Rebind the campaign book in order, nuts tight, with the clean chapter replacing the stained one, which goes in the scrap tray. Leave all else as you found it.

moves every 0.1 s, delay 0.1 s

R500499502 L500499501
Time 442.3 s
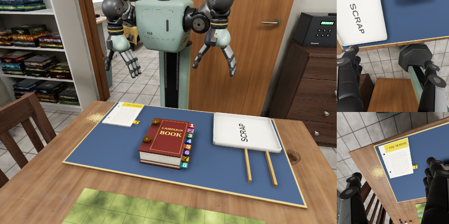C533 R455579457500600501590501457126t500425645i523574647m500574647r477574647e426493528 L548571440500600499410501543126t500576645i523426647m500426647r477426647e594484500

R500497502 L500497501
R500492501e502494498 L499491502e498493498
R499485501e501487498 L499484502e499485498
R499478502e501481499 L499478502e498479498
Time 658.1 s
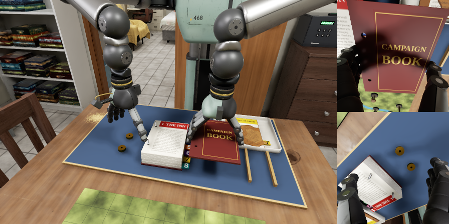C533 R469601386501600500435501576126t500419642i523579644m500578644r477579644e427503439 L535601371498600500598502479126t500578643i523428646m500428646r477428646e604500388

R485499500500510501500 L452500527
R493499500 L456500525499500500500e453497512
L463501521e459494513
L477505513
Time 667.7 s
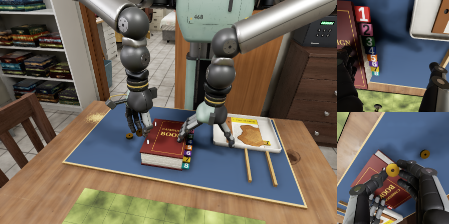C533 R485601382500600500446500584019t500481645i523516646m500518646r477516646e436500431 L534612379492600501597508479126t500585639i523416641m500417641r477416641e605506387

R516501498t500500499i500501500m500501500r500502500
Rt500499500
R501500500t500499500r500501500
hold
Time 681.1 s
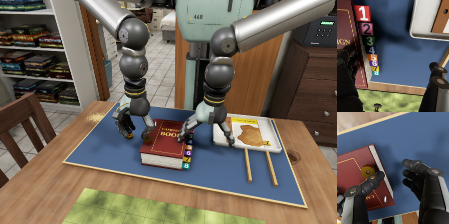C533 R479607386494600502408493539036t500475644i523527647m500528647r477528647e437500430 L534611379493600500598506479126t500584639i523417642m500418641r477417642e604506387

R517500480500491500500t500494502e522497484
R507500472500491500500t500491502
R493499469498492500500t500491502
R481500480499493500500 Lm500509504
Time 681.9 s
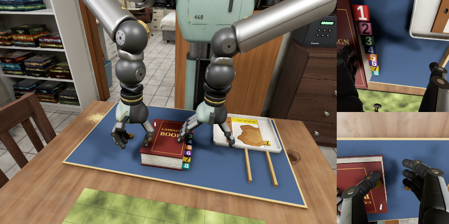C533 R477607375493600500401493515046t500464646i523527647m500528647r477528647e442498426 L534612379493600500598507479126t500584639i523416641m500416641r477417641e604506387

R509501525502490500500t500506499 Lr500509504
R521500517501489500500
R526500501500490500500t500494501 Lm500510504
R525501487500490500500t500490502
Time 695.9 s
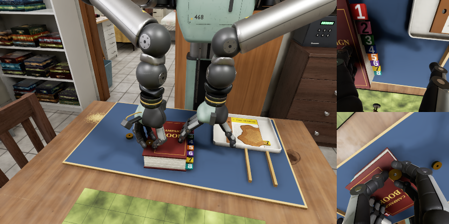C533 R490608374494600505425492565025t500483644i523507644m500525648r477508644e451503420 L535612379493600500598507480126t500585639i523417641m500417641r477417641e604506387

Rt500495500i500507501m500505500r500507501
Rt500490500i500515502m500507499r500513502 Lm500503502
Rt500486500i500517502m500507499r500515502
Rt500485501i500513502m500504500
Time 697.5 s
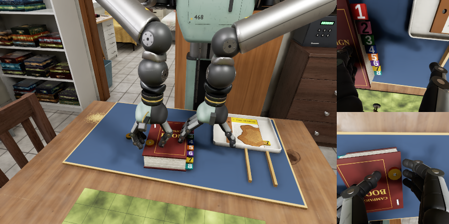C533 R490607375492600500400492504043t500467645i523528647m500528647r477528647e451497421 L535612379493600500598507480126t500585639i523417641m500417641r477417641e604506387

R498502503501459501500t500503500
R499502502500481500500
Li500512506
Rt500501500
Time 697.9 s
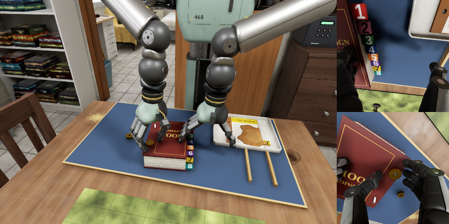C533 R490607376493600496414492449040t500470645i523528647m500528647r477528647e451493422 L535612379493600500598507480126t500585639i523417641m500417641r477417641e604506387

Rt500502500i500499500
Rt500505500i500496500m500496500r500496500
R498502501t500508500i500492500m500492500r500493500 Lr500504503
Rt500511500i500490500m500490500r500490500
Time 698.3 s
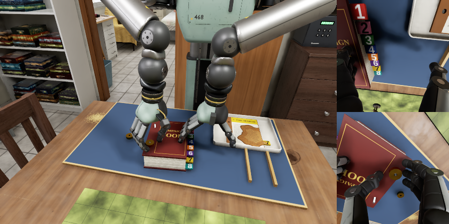C533 R490607376493600496415492449037t500472645i523526647m500526647r477526647e451493422 L535612379493600500598507480126t500585639i523417641m500417641r477417641e604506387

Rt500506499i500500499m500499499r500496500 Lm500504502
Rt500508497i500498499m500495498r500498499
Rt500518491i500493497m500489496r500494497 Lr500504502
Rt500528485i500485495m500482494r500487495 Li500513505
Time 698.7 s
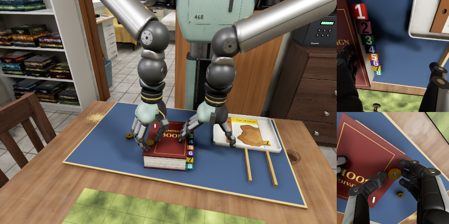C533 R490608376493600496415492449025t500481644i523520646m500524646r477519646e450493422 L535611379493600500598507480126t500585639i523417642m500417641r477417642e604506387

R500500500t500526485i500486495m500481494r500487495
R499500499500515500500t500527486i500488496m500477493r500488496
R498499498500537500500m500474492
R497500497500551500500i500495499m500473491r500495499
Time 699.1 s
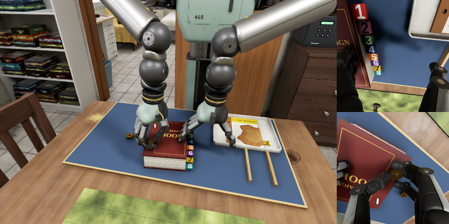C533 R491608376493600497407492463019t500488641i523504641m500525647r477505641e451494421 L535611379493600500598507480126t500585639i523417641m500417641r477417642e604506387

R496499496500556500500t500523488i500497500m500470489
R495499497500557500500i500497500m500469489r500498500
R494500498500557500500 Lr500505502
R495500499500542500500t500521489i500499500m500470489
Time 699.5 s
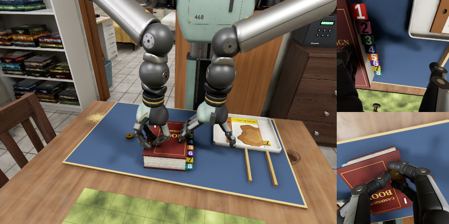C533 R491608374493600503410492542019t500489642i523500640m500526648r477501640e451500420 L535612379493600500598507480126t500585639i523417641m500417641r477416641e604506387

R495500501501520501500t500519491i500502501m500472490r500502501
Rt500516493i500504502m500474491r500503502 Lr500505502
R496500502500502500500t500514494i500504502r500504502
Rt500513495i500504502m500476492r500504502
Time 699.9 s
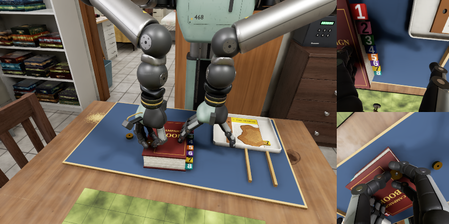C533 R490608374494600506424491565019t500488642i523502641m500525648r477503641e451503420 L535612379493600500598507480126t500585639i523417641m500417641r477417641e604506387

R499500501500500500500t500511496i500504502m500478493r500504502
Ri500503501
Rt500512495 Li500512506m500504502
Rt500513495i500499500m500477493r500499500
hold
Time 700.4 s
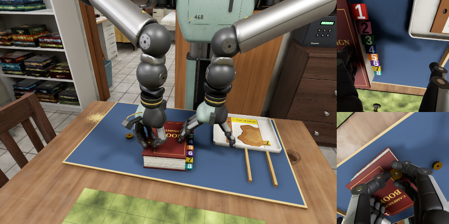C533 R490608374494600505424492565020t500487643i523506643m500525648r477507643e451503420 L535612379493600500598507480126t500585639i523417641m500417641r477417641e604506387

R500500500500500500500
hold
Rt500514495m500476492
Lr500505503
R499500501t500509497m500483495
R498500501500501500500t500502499m500496499 Li500513506
R497501501t500499500i500501500m500501500r500501500
hold
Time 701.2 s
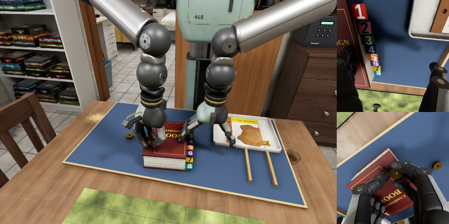C533 R490607374494600505424492565021t500487644i523505643m500525649r477506643e451503420 L535612379493600500598507480126t500585639i523417641m500417641r477417641e604506387

Rt500500499i500502500m500501500r500502500
Rt500500499i500502500m500501500r500502500
R498500501t500497499i500504500m500504499r500504500
R499500501500501500500t500492500i500513502m500505499r500512502 Lm500505503
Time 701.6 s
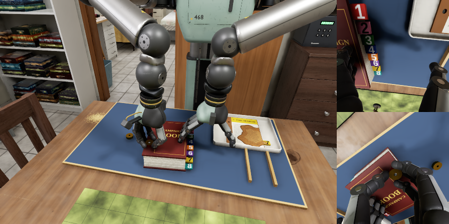C533 R490608374494600505424492565025t500484644i523507643m500527649r477508643e450503420 L535612379493600500598507480126t500585639i523417641m500417641r477417641e604506387

Rt500486501i500517503m500506499r500516503
Rt500486501i500516503m500504499r500515503
Rt500488501i500511502m500501499r500510502
Rt500491501m500499500r500506501 Li500513505
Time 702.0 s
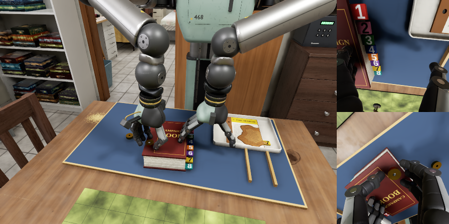C533 R490608375494600505425492566042t500473644i523524646m500532647r477523646e450503420 L535611379493600500598507480126t500585639i523417642m500417642r477417641e604506387

Rt500493501i500503500m500497500r500503500
R500500500m500497500
Rm500497500r500501500 Lm500504502
hold
R500500501501493501500
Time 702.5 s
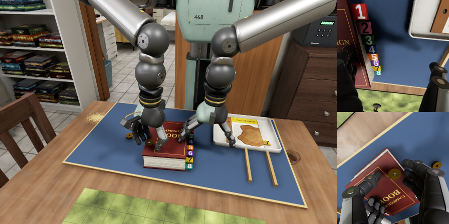C533 R490607374494600505425492566044t500467645i523528646m500529647r477527647e450503420 L535611379493600500598507480126t500585639i523418641m500417642r477417641e604506387

R501500501500472501500t500499501 Li500512505
R501501502500453500500
R501501503500446500500t500501500
R500501504500445500500t500502500
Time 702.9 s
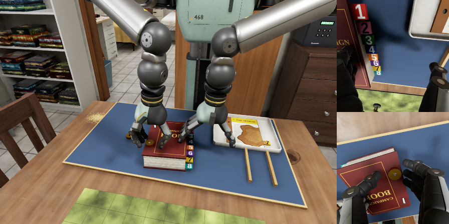C533 R490607375492600502403492522044t500467645i523528646m500528647r477528647e451501420 L535612379493600500598507480126t500585639i523417641m500417641r477417641e604506387

R499501503500445501500t500502500
R499501503500452501500t500502500e501486502 Lm500504502
R499501502500472501500t500502500
Rt500502500
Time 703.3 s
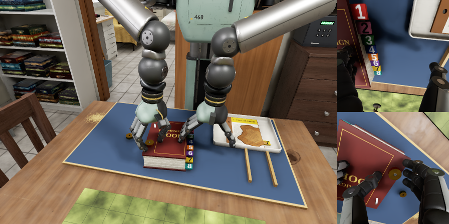C533 R490607376493600495413491451042t500469645i523528646m500528647r477528647e450495422 L535612379493600500598507480126t500585639i523417641m500417641r477417641e604506387

Rt500502500 Li500511506
Rt500502500
Rt500503500i500498500m500497500r500497500
R499502501t500506500i500494500m500493500r500494500
Rt500509500i500491500m500490500r500491500 Li500512505
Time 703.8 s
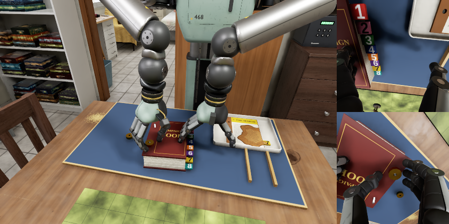C533 R490607376493600495415491448039t500470645i523527646m500527647r477526647e450494422 L535612379493600500598507480126t500585639i523417642m500417641r477417641e604506387

R498502501t500512500i500489500m500496500r500489500
Rt500511500i500495500m500500499r500495500
Rt500505500i500495500r500495500 Li500512505
Ri500499500m500496499r500499500
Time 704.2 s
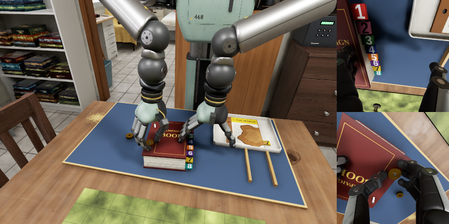C533 R490607376493600495415491448027t500480645i523517647m500525647r477517647e450494422 L535612379493600500598507480126t500585639i523417641m500417641r477417641e604506387

Rt500509496i500495498m500490498r500494498 Lr500506502
R499502500500507500500t500521490i500489496m500484496r500489496
R500501499500528500500t500531482i500484493m500478493r500483493
R500500498500547500500i500487494m500478492
R499499496500555500500t500528484i500491496m500475491r500491496
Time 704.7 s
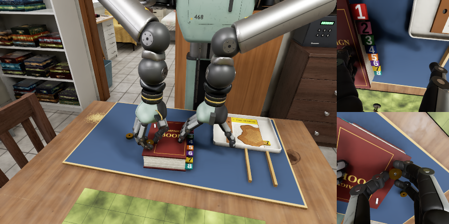C533 R490608376493600496410492457022t500484643i523510644m500524647r477509644e450496421 L535612379493600500598507480126t500585639i523417641m500417641r477417641e604506387

R496499497500557500500t500522488i500497500r500497499 Lr500505503
R495499497500556500500t500519491i500501502m500474492r500501501 Lm500505502
R495499498500550500500t500516493i500503502m500478493r500503502
R495499500500530501500t500513494i500504502m500480494r500505502
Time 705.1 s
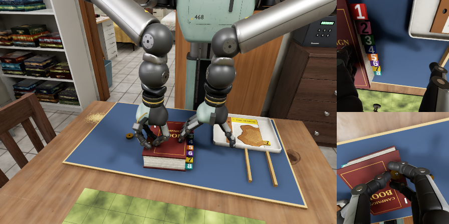C533 R491608375493600504410492544019t500488642i523500641m500525647r477498640e451502420 L535612379493600500598507480126t500585639i523417641m500416641r477416641e604506387

Rt500511496i500505502m500482495r500505503 Lm500505503
Rt500509496i500505502m500484495r500505502 Lr500506503
Rt500508497i500504502m500483495r500504502
Rt500505498i500501501m500489497r500502501 Li500513506r500506504
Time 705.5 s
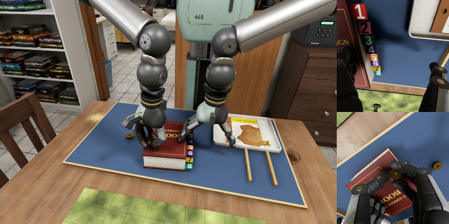C533 R490608374493600505424492565020t500487643i523504642m500525648r477503643e450504420 L535612379493600500598507480126t500585639i523417641m500417641r477417641e604506387

Rt500502499i500498499m500498499r500499499 Lm500506503
Rt500501500m500501500r500498499
Rt500501500i500499499m500502500r500499499 Lr500507503
R498498501t500501499i500501500m500502500
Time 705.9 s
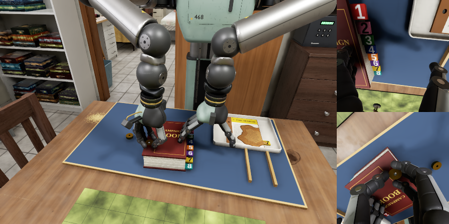C533 R490608375493600505424492565023t500484644i523505643m500525648r477505643e450504420 L535612379493600500598507480126t500585639i523417641m500417641r477417642e604506387

R498492501t500500499i500502500m500502500r500501500e502491500
R496486503500501499500t500498499i500504500m500504500r500504500e498484503
R490482511499503499500t500493500i500513502m500506500r500513502e488481510
R482485522499505499500t500488501i500519503m500508499r500520503e474486519 L503511503499500492500
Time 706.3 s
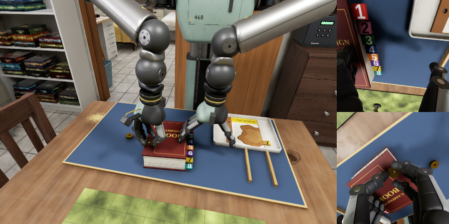C533 R489605375494600505425492565027t500483644i523506643m500528648r477505643e450500421 L535612379493600500598507480126t500585639i523417641m500417641r477417642e604506387

R474492533499507498500t500486501i500520503m500509499r500521503e464494527
R468499540498508498500t500486501i500518502m500510499r500519502 Lm500505503
R466502542498508498500i500512501m500506499 Li500512505
R469504540498508498500r500507501
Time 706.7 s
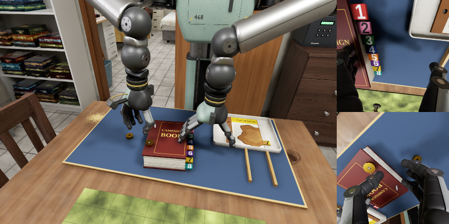C533 R479601388496600503431495572050t500470645i523528646m500537647r477527646e435496433 L534612379493600500598507480126t500585639i523417642m500417641r477417642e604506387

R475510532499506498500m500499500
R483518522500504499500i500502500m500498500r500502500
R492526510500502500500m500497500 Li500511505r500505502
R498529502t500499500m500497500 Lm500504502
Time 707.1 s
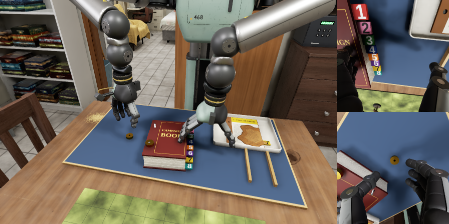C533 R468604401499600501438499578058t500464645i523534646m500540646r477534647e422500448 L534611379493600500598507480126t500585639i523418642m500418642r477418642e604506387

R500524500m500497500
R500516500m500497500 Li500511505
R501507500 Li500511505
hold
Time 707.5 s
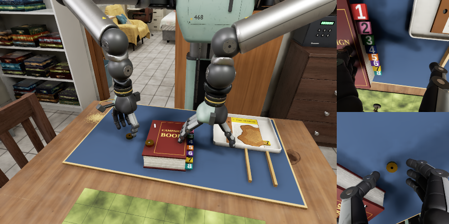C533 R467615403499600501438499579055t500464645i523535646m500537646r477535646e422506446 L534612379493600500598507480126t500585639i523417642m500417642r477417641e604506387

hold
R500499500 Lm500504502r500505503
hold
Lr500505503
R501498500 Li500510505
hold
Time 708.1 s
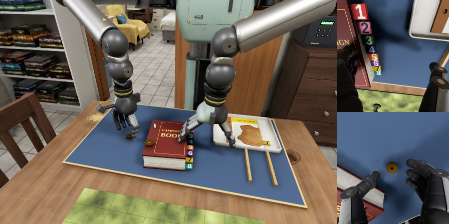C533 R467616403499600501438499579054t500464645i523535646m500535646r477535646e422506446 L535612379493600500598507480126t500585639i523417641m500417641r477417641e604506387

hold
hold
R500507499t500502500i500498500m500498500r500498500
R500514499499500501500t500506500i500494500m500494500r500494500
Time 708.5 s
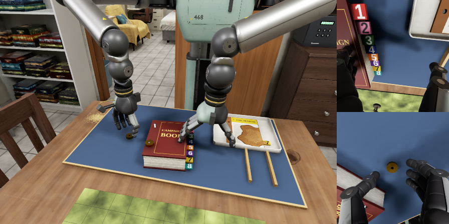C533 R467616403499600501438499579054t500464645i523535646m500535646r477535646e422506446 L535612379493600500598507480126t500585639i523417641m500417641r477417641e604506387

R500516500t500509500i500491500m500491500r500491500
R500514500499500500500t500511500i500489500m500489500r500489500
R500508500t500512500i500489500m500489500r500488500
R501503500t500503499i500499500m500499500r500498500
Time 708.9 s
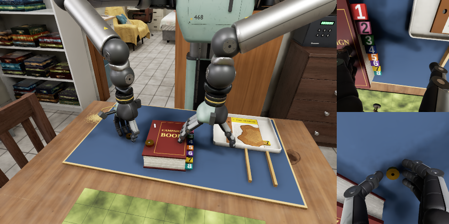C533 R467623403498600500438499579035t500473645i523525646m500525646r477525647e423509445 L535612379493600500598507480126t500585639i523417641m500417641r477417641e604506387

Rt500515495i500493498m500493498r500492498 Li500511504
Rt500527488i500486495m500485495r500484495
Rt500533483i500481494m500481494r500480493
Rt500526486m500480493 Lr500506502
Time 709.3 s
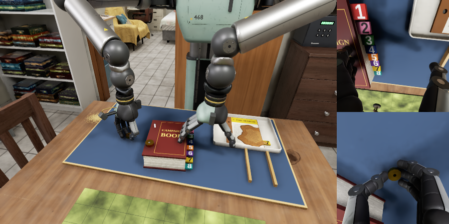C533 R467623402499600500438499579020t500485641i523514643m500523646r477514644e423510445 L535612379493600500598507480126t500585639i523417641m500417641r477417641e604506387

Rt500522488i500491497m500472490r500491497
Rt500516493i500496500r500496500
Rt500513495i500500501m500474492r500500501 Li500510505
R499499502t500510497i500503502m500476493r500503502
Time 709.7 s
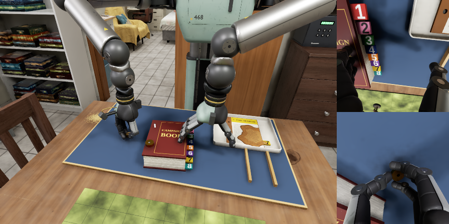C533 R467623402498600500438499579019t500491640i523503641m500527647r477502640e423509444 L535612379493600500598507480126t500585639i523417641m500417641r477417641e604506387

R500493501t500506498i500505502m500479494r500505502 Lr500505503
R500485500t500502500i500506503m500481495r500507503
R501477500t500499501i500507503m500484496r500507503
R501472501t500498501i500507503m500486497r500507503
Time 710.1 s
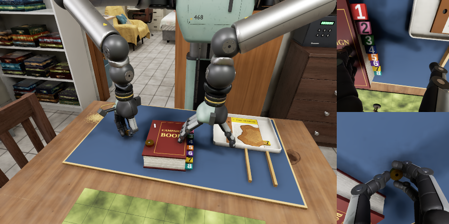C533 R467618402499600500438499579021t500487643i523508643m500525648r477508643e422508446 L535612379493600500598507480126t500585639i523417641m500417641r477417641e604506387

R501470500t500499500m500489497r500506502 Li500511506m500505503
R501470500t500499500i500505501m500492498
R505473500r500503501
R513476500t500504499i500501500m500492498r500501501 Lr500506503
